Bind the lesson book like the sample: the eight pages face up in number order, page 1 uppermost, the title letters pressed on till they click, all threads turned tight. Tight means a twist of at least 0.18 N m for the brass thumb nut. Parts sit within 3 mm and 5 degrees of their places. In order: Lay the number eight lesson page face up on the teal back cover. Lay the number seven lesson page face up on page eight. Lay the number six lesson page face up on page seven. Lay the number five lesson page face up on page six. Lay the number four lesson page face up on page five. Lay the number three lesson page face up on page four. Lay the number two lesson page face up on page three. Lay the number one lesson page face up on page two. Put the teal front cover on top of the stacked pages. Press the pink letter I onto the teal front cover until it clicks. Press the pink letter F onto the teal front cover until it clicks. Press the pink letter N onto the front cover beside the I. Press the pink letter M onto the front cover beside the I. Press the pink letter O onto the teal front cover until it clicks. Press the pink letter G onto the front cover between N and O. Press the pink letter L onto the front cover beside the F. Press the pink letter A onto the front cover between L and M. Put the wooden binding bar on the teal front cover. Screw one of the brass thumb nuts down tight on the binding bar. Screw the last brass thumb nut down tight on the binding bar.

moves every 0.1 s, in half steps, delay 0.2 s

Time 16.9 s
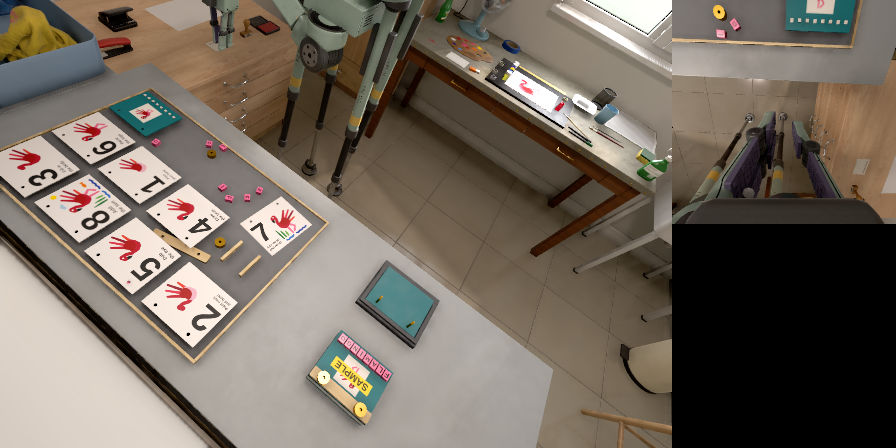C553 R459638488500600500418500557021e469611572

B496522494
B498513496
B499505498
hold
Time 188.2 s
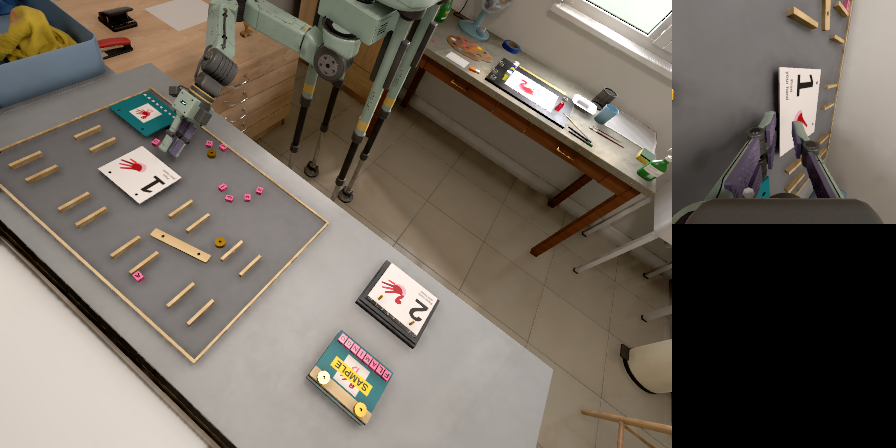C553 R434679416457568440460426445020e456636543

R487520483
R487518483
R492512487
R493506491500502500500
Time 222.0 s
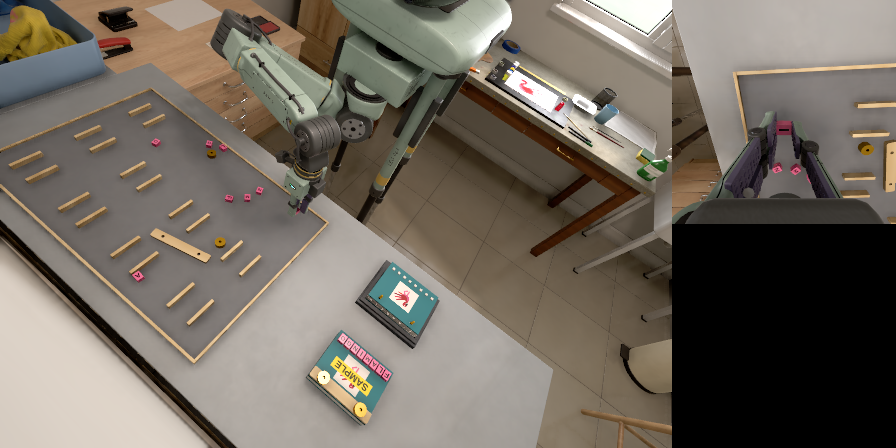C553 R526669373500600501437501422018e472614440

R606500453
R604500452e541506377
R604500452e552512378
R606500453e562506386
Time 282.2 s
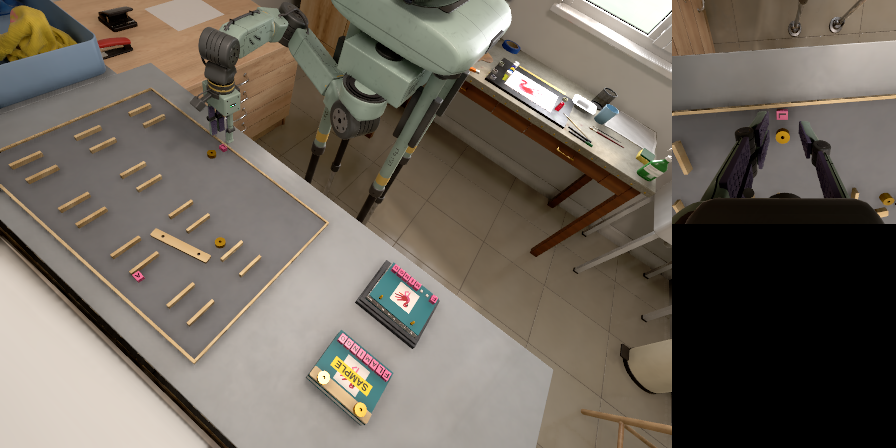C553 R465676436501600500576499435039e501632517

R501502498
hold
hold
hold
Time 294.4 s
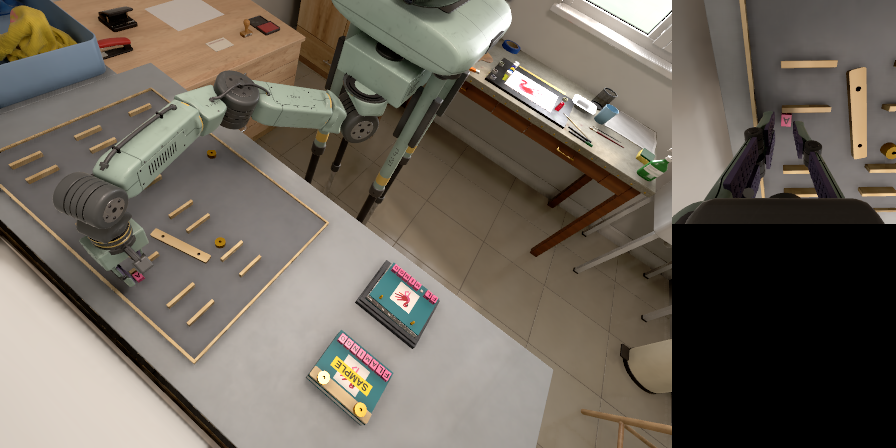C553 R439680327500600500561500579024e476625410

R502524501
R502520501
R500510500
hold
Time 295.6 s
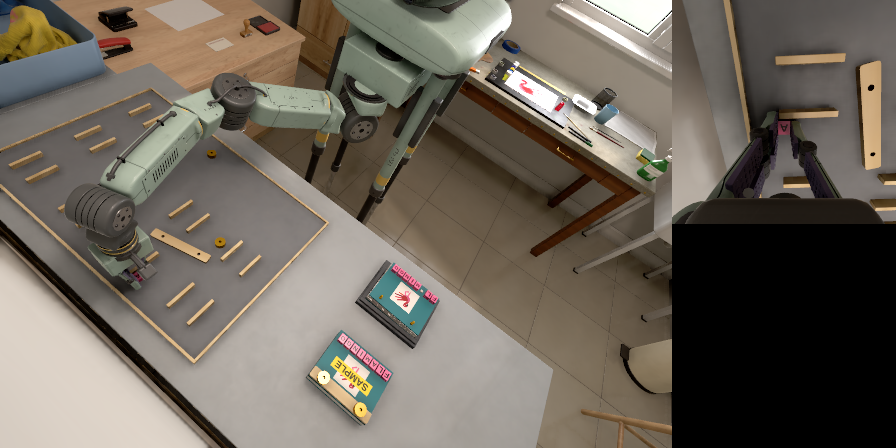C553 R439686328500600500563500578015e475628411

hold
R508488496500494500500
R515480493500484500500e506482496
R519482494500462500500
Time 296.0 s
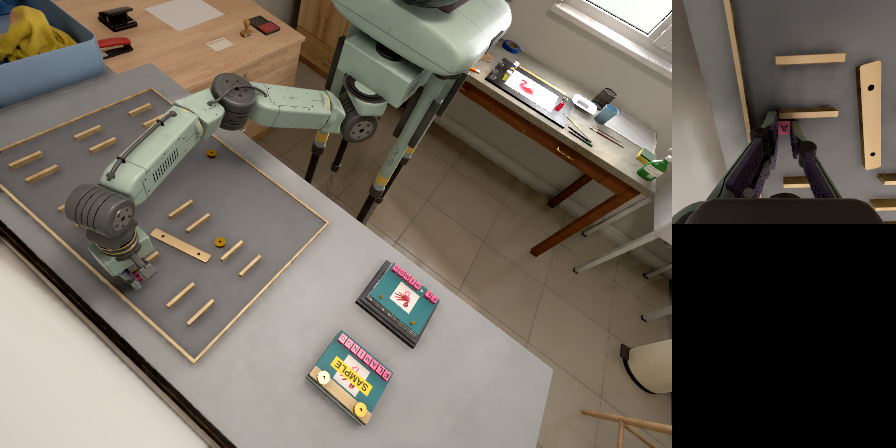C553 R440685327500600500562500579014e475627411

R517494500500440500500
R516504503500424500500
R518502502500416500500e494502511
R523500502500410500500e497496509
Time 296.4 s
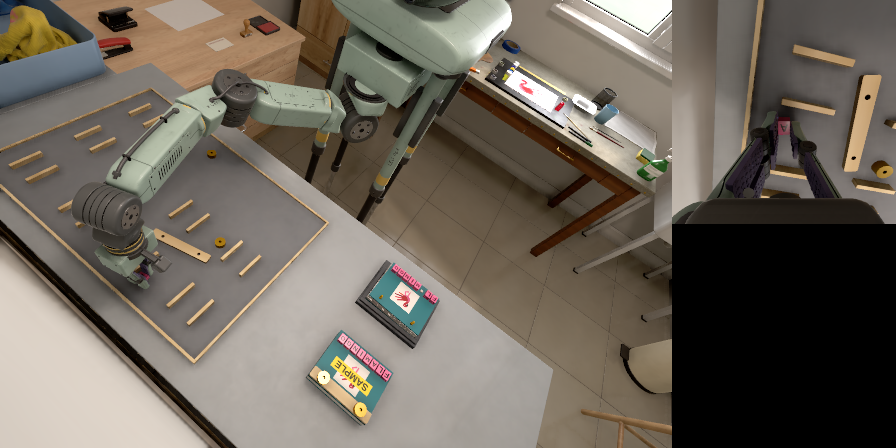C553 R443683327500600499528501596014e475626412

R521500501500410500500
R520502503500410500500
R520502503502412501500
R518502502502422501500e498502506
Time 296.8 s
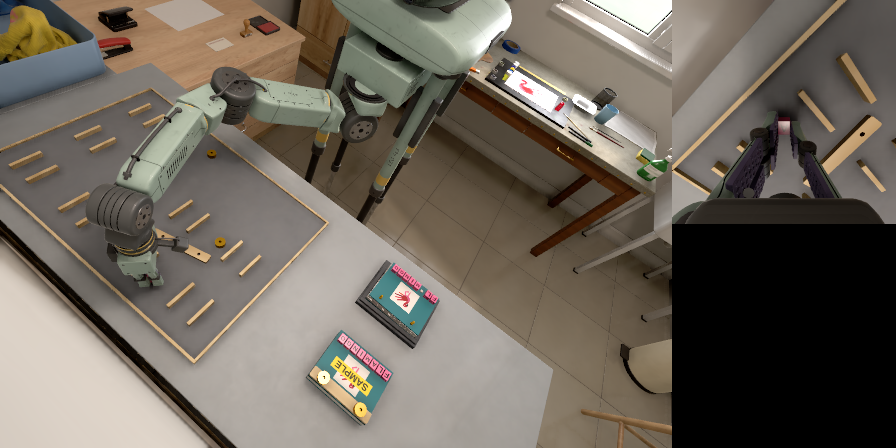C553 R448683327500600499464501593014e474627414

R515504501500434500500e498498506
R511510500501454498500
R506516500500474500512
R502514501500490500500
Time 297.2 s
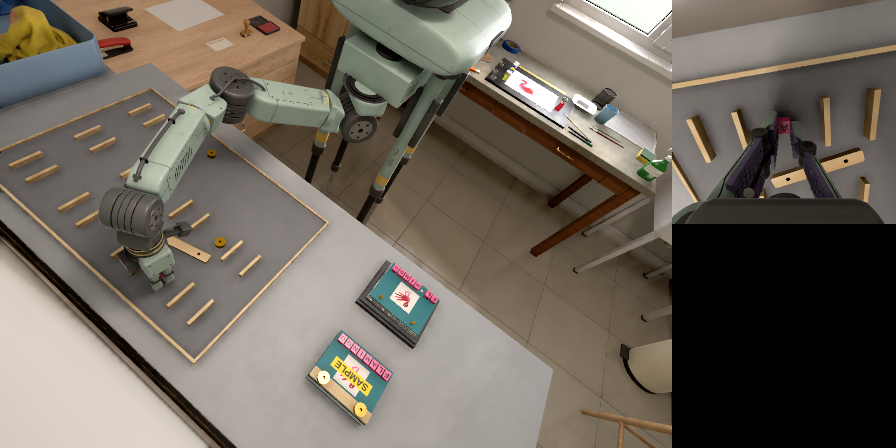C553 R451684327500600500424500565014e473627415

hold
hold
hold
hold
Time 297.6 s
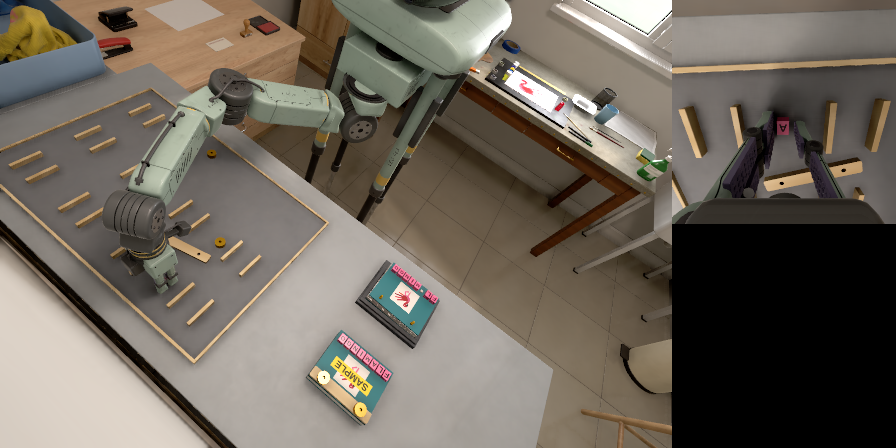C553 R451686327500600500422500563027e473628416

R500496500500502500506
R500482500500506500500
R500470500500514500507
R500474500500534500500
R501488498500554500500
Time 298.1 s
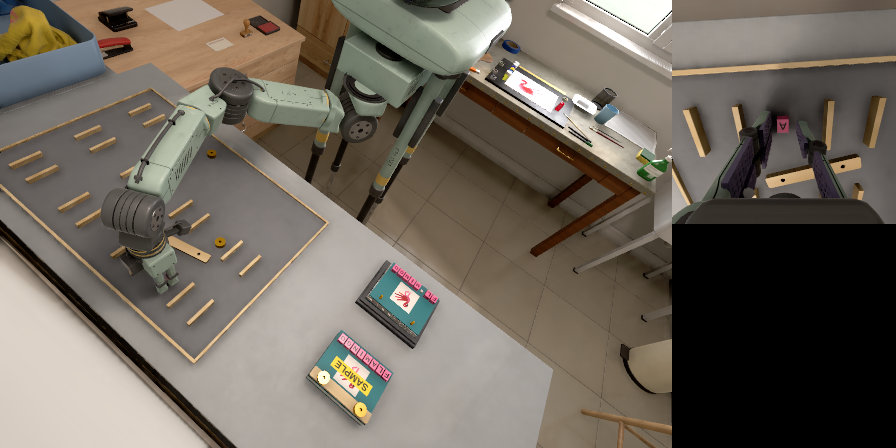C553 R451682327500600500425500567034e473627415

R501494498500570500500e504486499
R500494500500580500503
R499492502500584500500
R500494500500584500500e504488499
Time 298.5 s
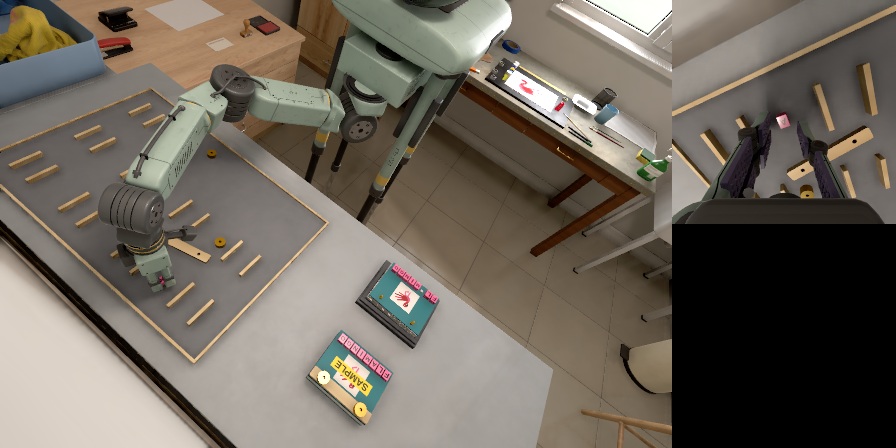C553 R451680327499600500470500595037e474624415

R500494500500584500500
R500492500500582500500
R500494500500578500500e504488501
R500496500500570500503
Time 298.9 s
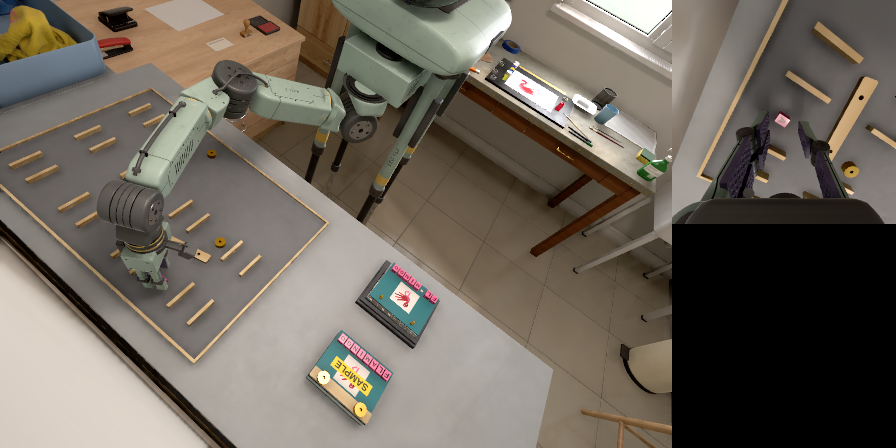C553 R451679327500600500523500597037e475622415

R500496500500556500500
R500496500498540499500
R500498500500522500500
R500500500500508500500
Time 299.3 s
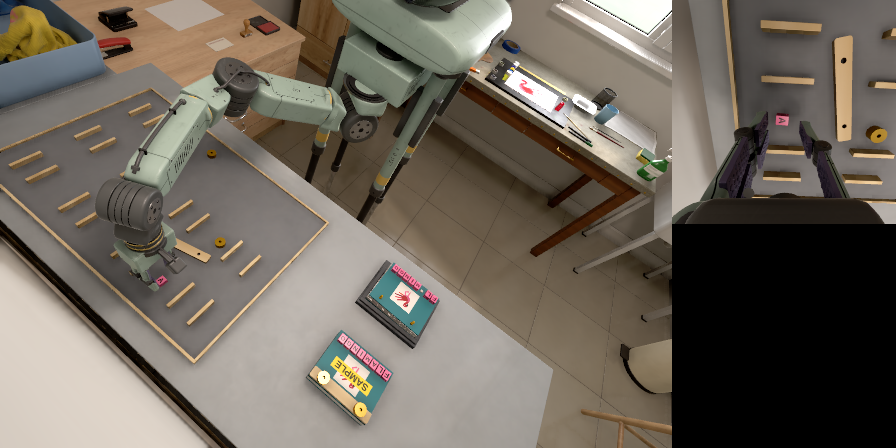C553 R451678327500600500560500580040e475621415

R500500500
hold
hold
hold
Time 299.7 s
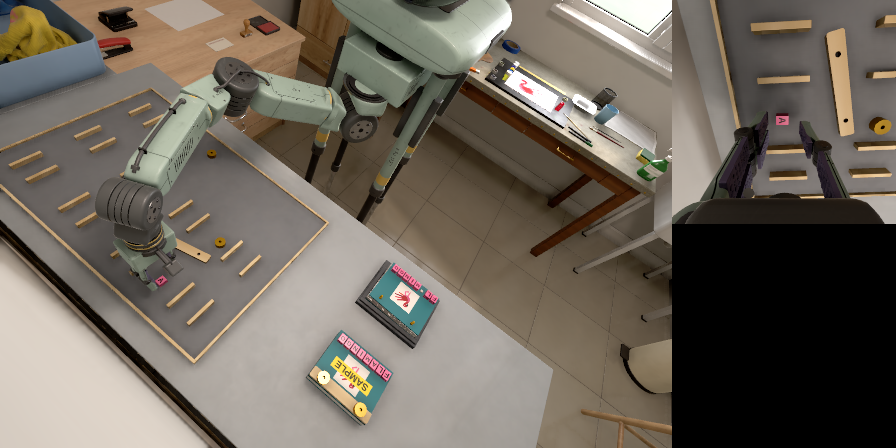C553 R451678327500600500563500578040e475621415

R499518496500500500493e501502496
R500534494500500500489
R499540496
R501534498
R500520500
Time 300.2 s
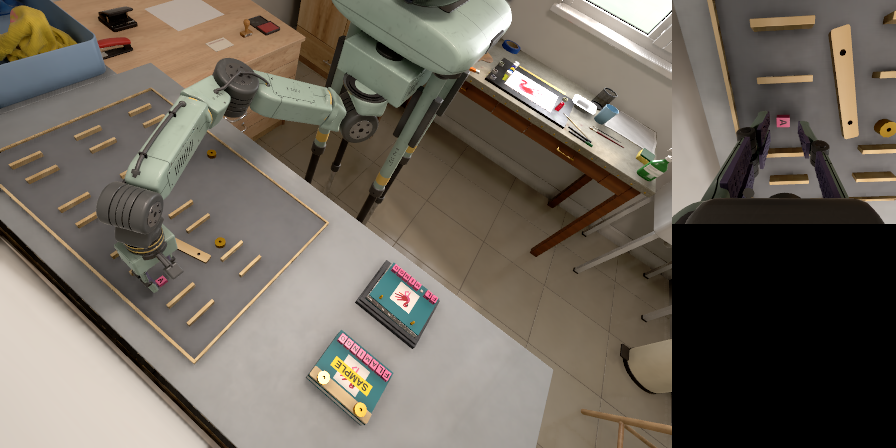C553 R451682327500600500563500578030e475623414

R500506500
hold
R500500500500500500471
hold
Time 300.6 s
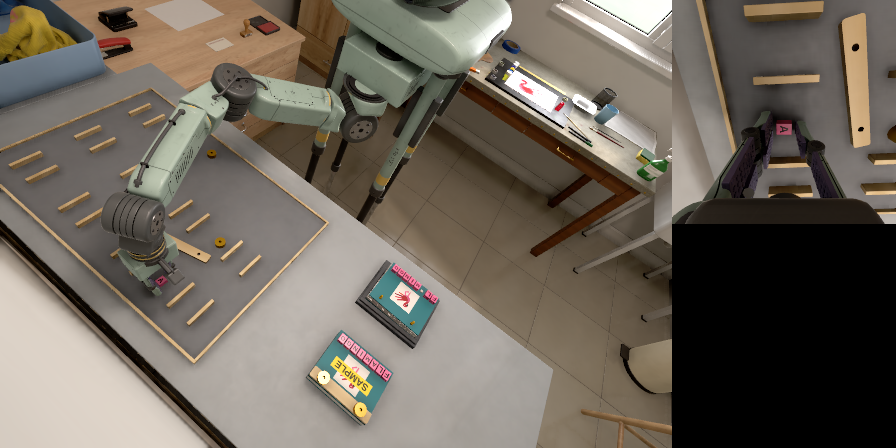C553 R451686326500600500563500578029e474624414

hold
hold
hold
hold
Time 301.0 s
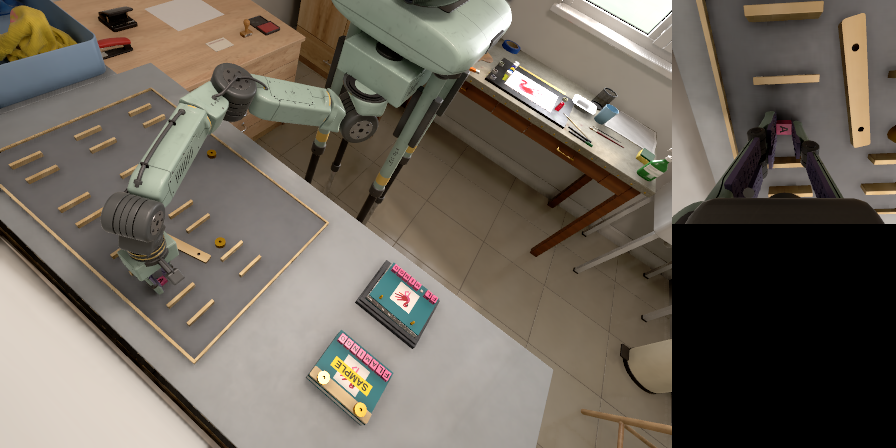C553 R451686326500600500563500578019e474624414

hold
hold
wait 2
R502472501
R506442500500498500500
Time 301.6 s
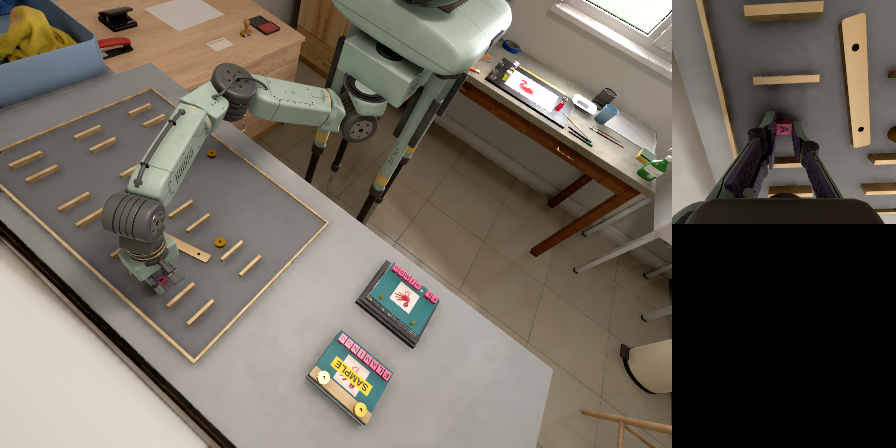C553 R451686326500600500563500578018e474624414

R525422500500488500500e513458500
R551424501502474501500e515454505
R580448503502454501500e510462514
R604478505501440498500
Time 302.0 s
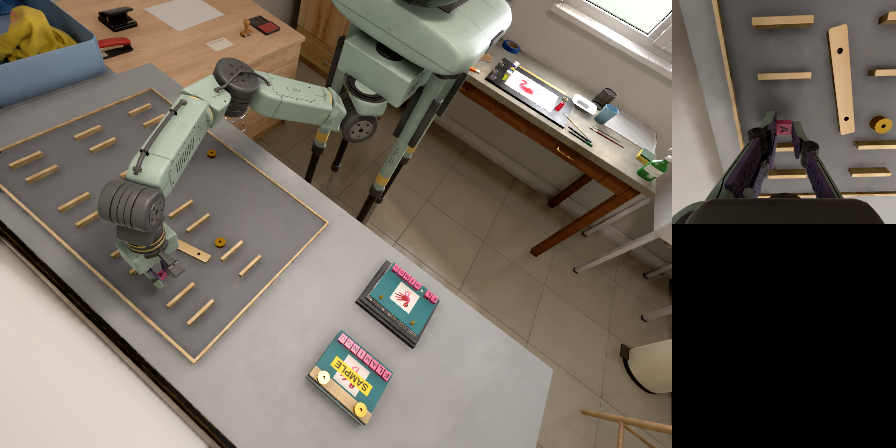C553 R456672327499600500556501583018e477617415

R614498507501432498500
R619502506501430498500e494510504
R617502505503432499500e494524494
R615502505501432498500e496520486
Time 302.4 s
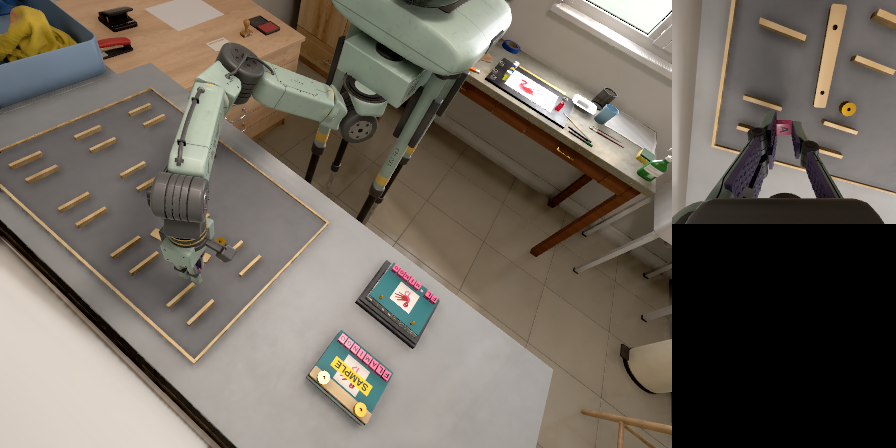C553 R476669327499600500518501598018e476614418

R619502504501432498500e503512480
R619500504501432498500e509504474
R615500505503432499500e513504469
R617500505501430498500e516504461
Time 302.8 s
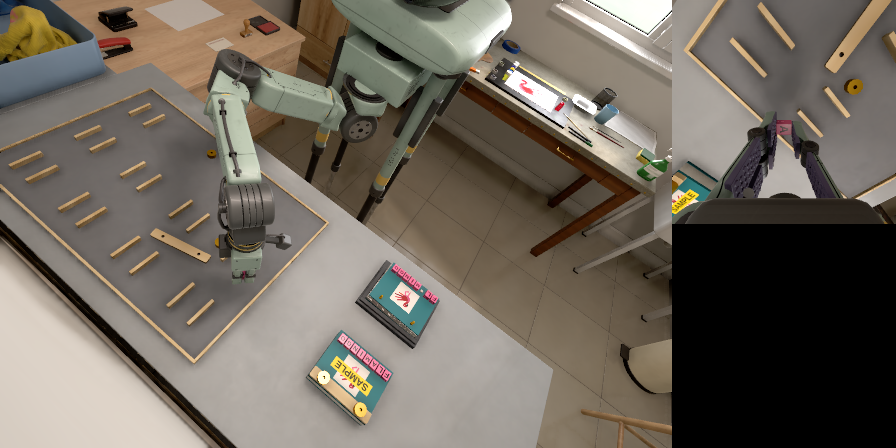C553 R501669328499600500470500595018e477617414

R617500505501430498500e520504456
R612500506501434498500
R617502505501432498500
R617502505500432500500
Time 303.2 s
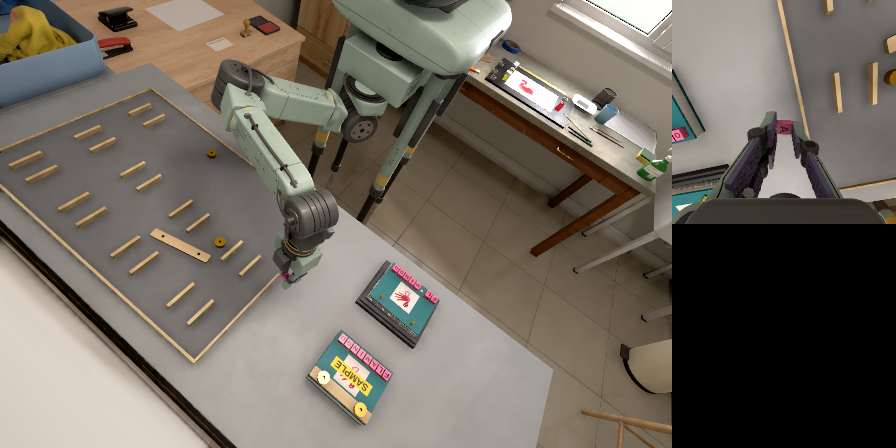C553 R525669329499600500428499569018e481618405

R615500505500434500500e540504440
R617500505501432498500e548502436
R617500505501432498500e552504436
R617500505501432498500e558508433
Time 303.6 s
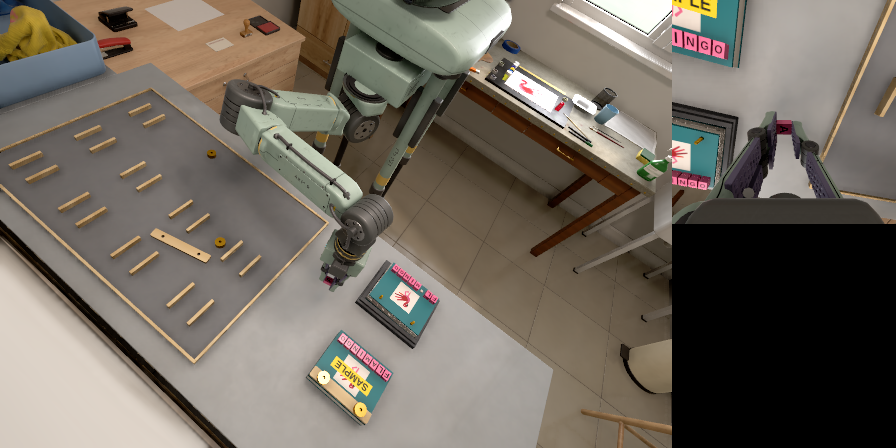C553 R549669330499600500404499527018e489619393

R615500505500434500500e562502439
R617500505500432500500e571492442
R617500505500432500500e578496443
R615500505501432498500e579504445
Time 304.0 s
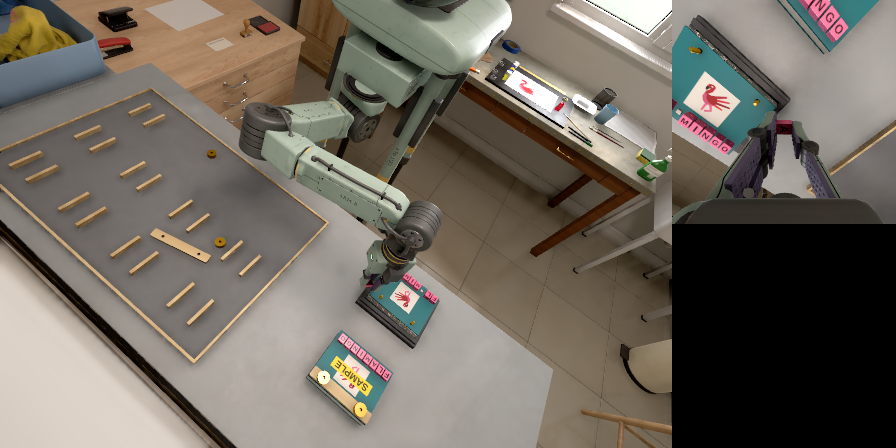C553 R577669331499600500404499472018e502619379

R613500504501432498500e582510448
R611502505501436498500e582512453
R579516505498454499500e558514468
R544528503499474497500
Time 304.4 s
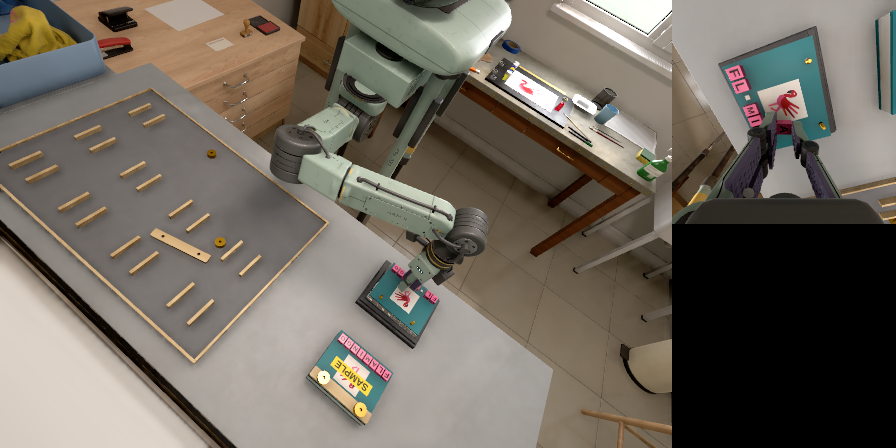C553 R598669331499600501425500434018e520620368

R517522500501488498500
hold
R502500501
R500500500
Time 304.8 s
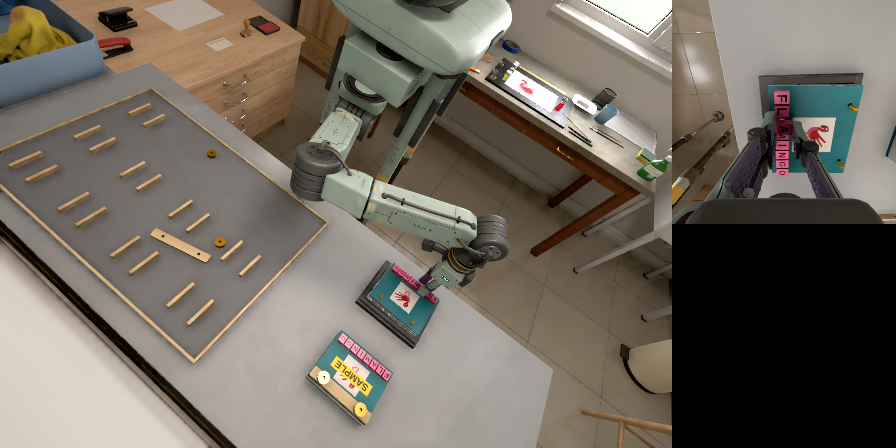C553 R607673332499600501438500421018e524623365

hold
hold
R501508503
R503514503499502497500
R502512501
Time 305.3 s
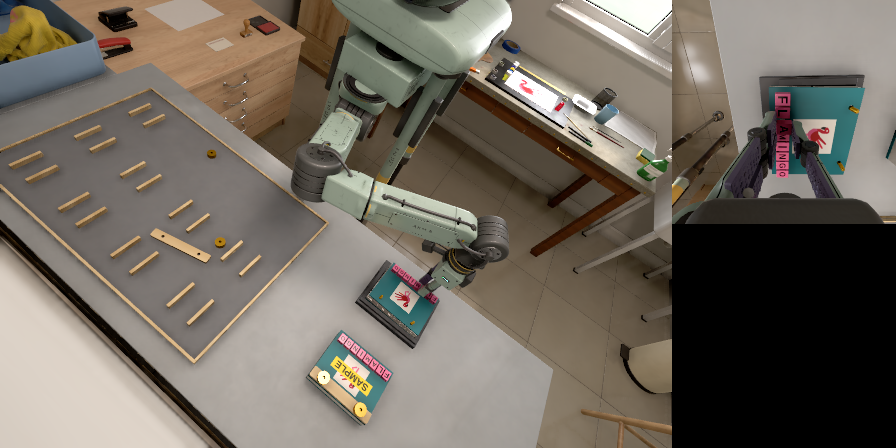C553 R607673332499600500438500421018e524623365

R498508499
R498508499
R498514499
R498524499
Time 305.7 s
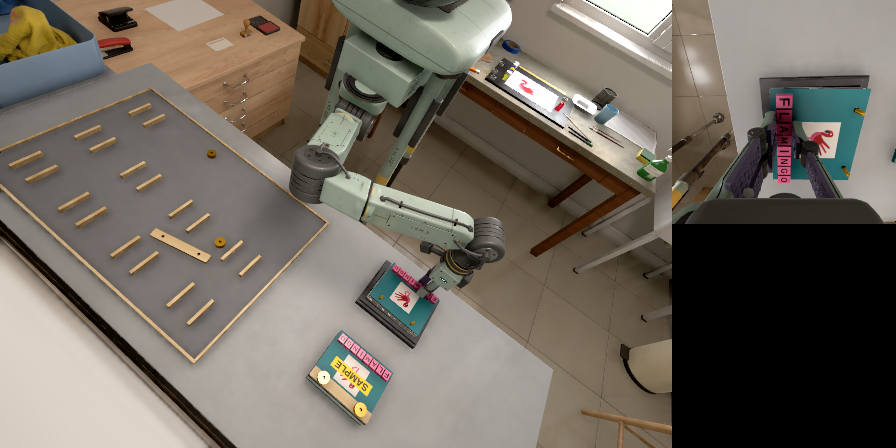C553 R607676332501600500438500422018e523625365

R498534499
R498536499
hold
hold
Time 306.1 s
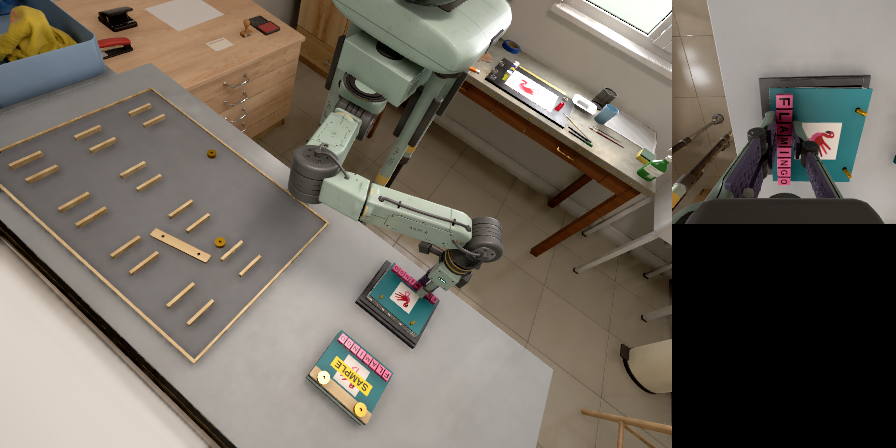C553 R607677332501600499438500422019e523625365

R498518499502500501512
R500504500e504492501
R500498500
R497492501
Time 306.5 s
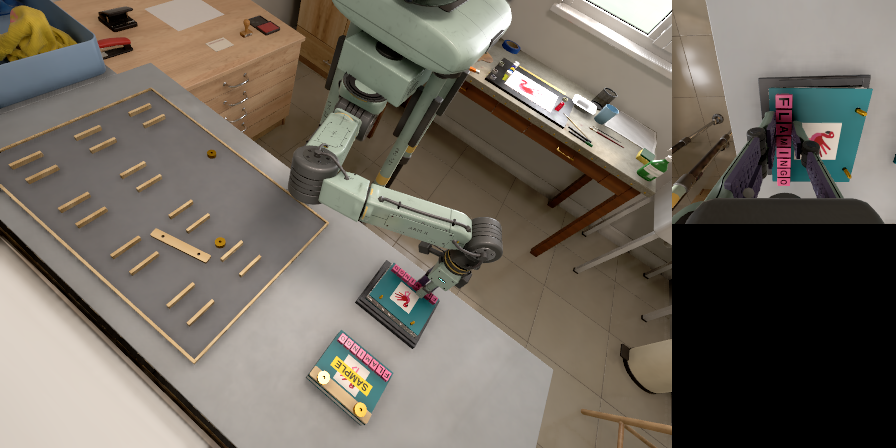C553 R607677332500600500438500422024e523625365

R491474501
R478458503500498500500
R445460506500496500500
R412478509500496500500e428496536
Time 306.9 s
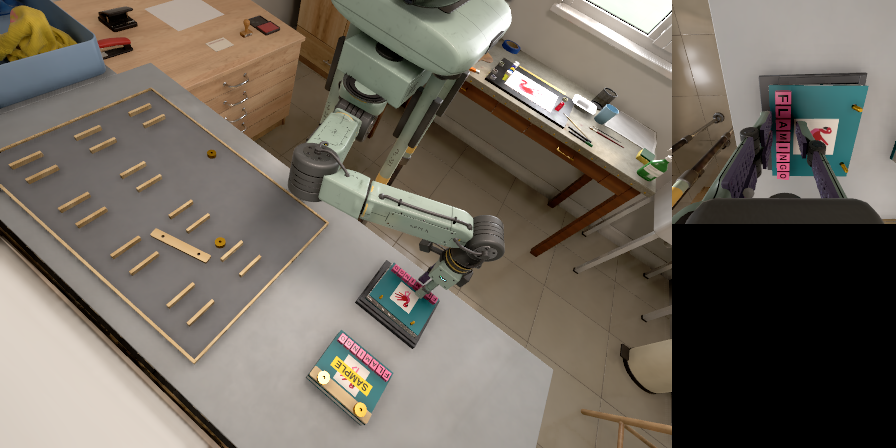C553 R605672332501600500438500422031e522622366

R392494511502496501503e414502546
R390500512502494501500e414506552
R390502512500494500500e417512555
R390502512500494500500e422514559
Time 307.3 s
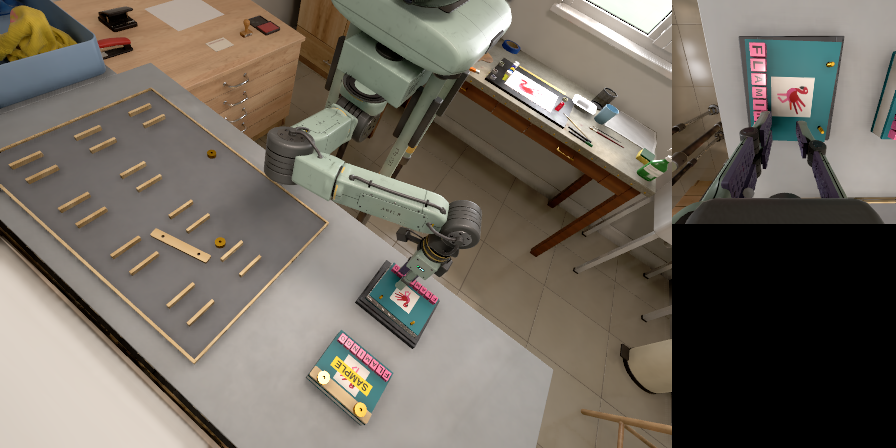C553 R582669335501600500441500419034e505623376

R390502512501494503500
R388504511501494503500
R388504511500494500500e435500577
R392504511500494500503e443480582
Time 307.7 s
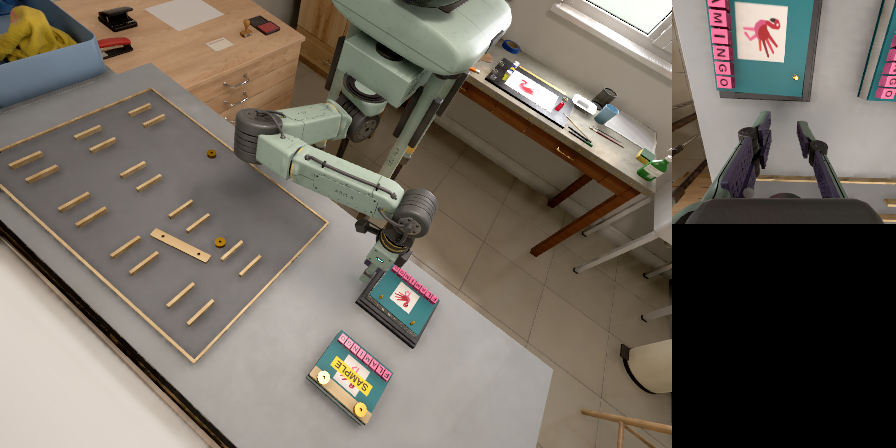C553 R562669337500600500444500417034e489627389

R390502512501494503500e451486578
R390502512502494501504e456510569
R388502511500494500500e458520570
R390502512500494500500e467504569
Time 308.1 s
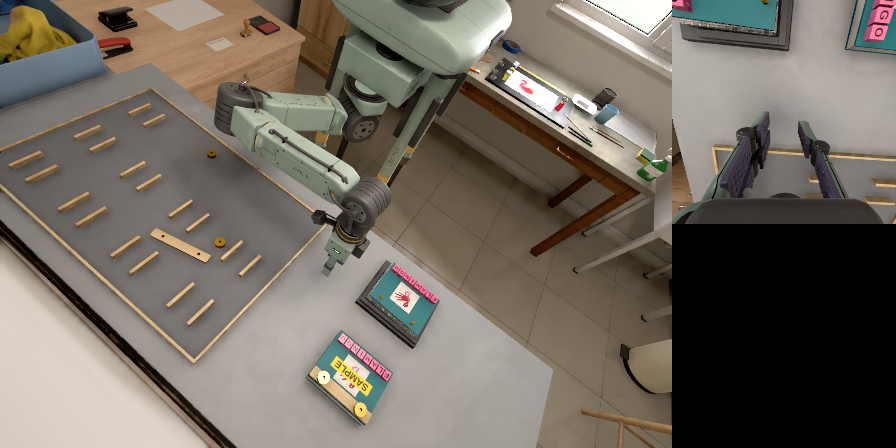C553 R536670340501600500449501414038e478626406

R388502511499494502500e471500570
R390502512499494502500e477498566
R390504510500494500500e484484564
R390502512502494501503e488484559
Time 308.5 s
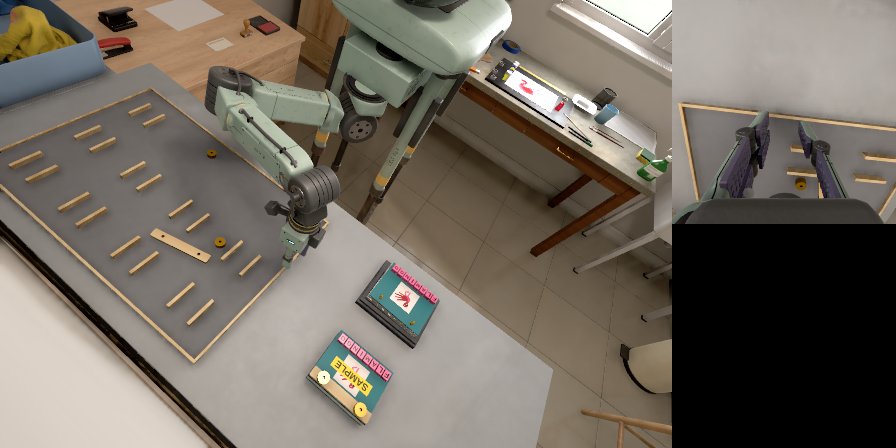C553 R513671343501600500453500412038e472627421

R390502512e488498551
R390502512499496502503e489510543
R390502510499494502500e491510537
R390502510499494502500e493510532
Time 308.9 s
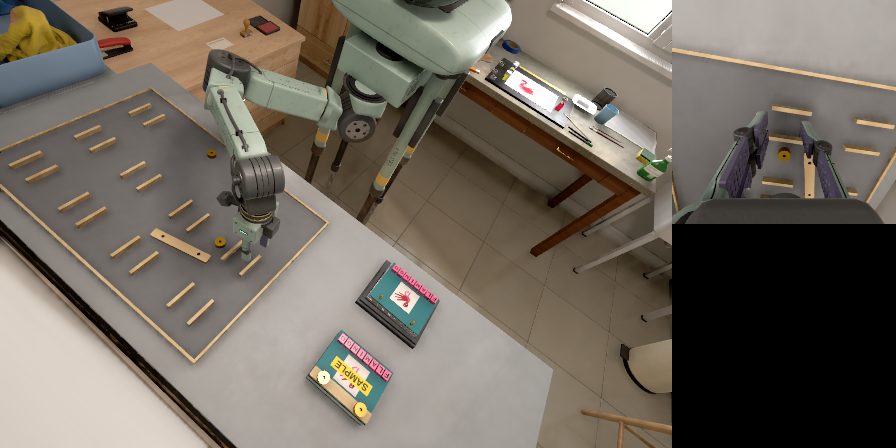C553 R489671346501600500456500410042e469626432

R388504511500494500500e494512523
R392504513500494500500e495510520
R394510511499494502500e496510511
R410518508499496502503e497512508
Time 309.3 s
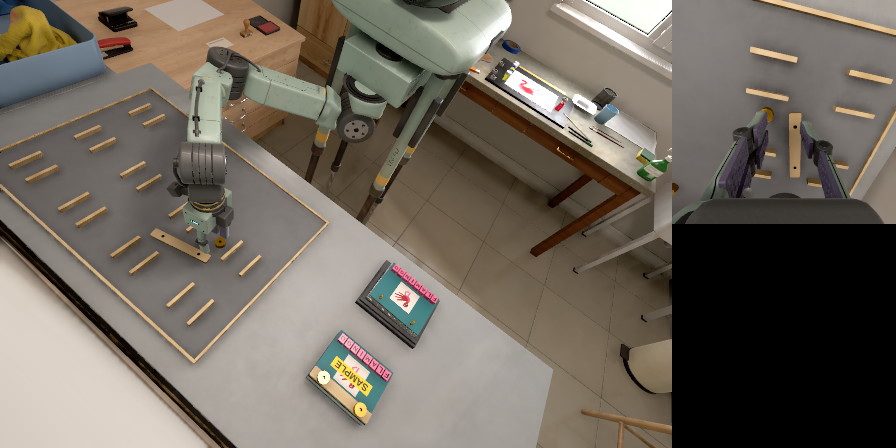C553 R469671348501600500460501409042e468628437

R443532505499498502500
R478540501
R496530499
hold
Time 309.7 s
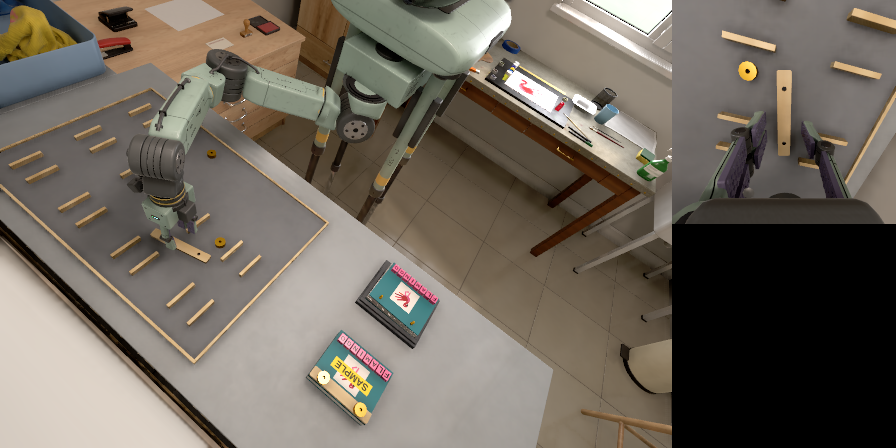C553 R456677350501600500461500408045e467632438

hold
hold
R499516502502500501491
R499532504502500501487
R499538502
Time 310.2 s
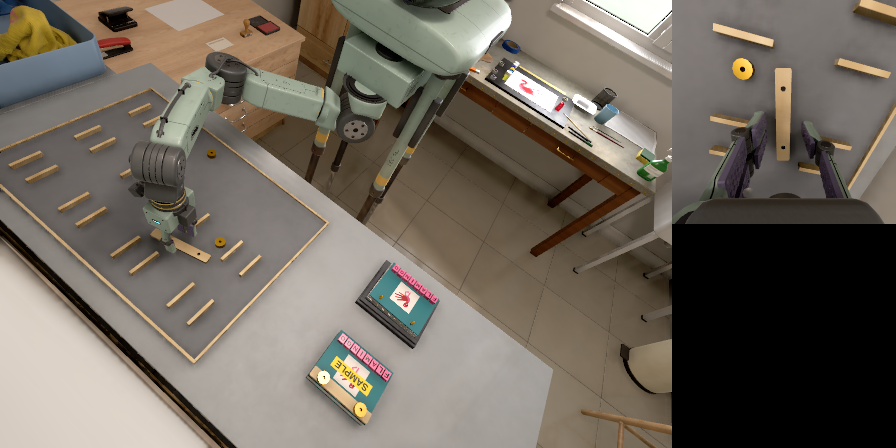C553 R456679350500600500461500408045e467633438

R500530500
R500516500
R500506500
hold
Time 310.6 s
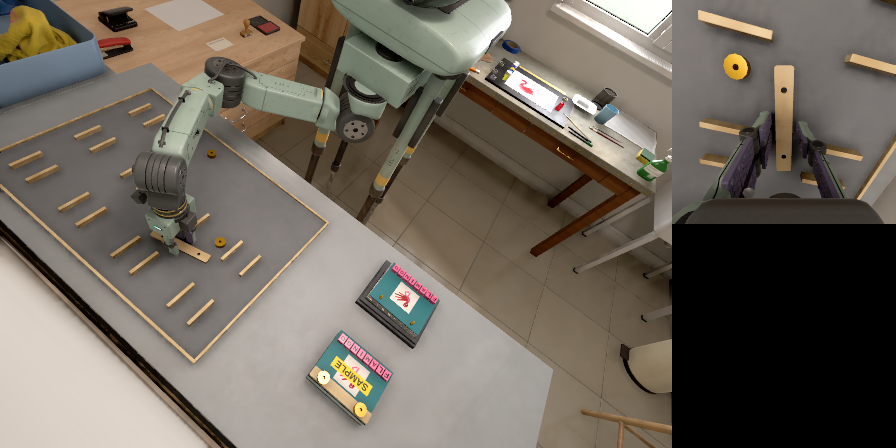C553 R456686350500600501461501408032e466637439

R502500501500500500468
hold
R500500500
hold
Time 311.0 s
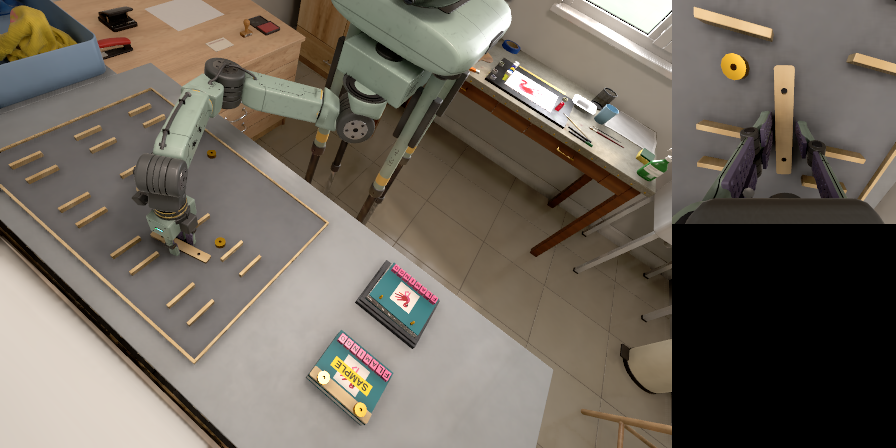C553 R456686350500600501461501408024e466637439

hold
hold
hold
hold
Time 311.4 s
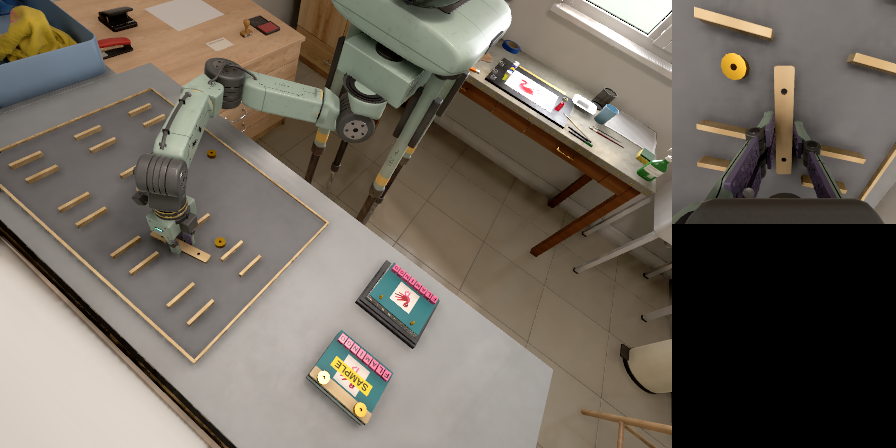C553 R456686350500600501461501408021e466637439

R500474500e503478499
R504444499
R514414496
R528410493
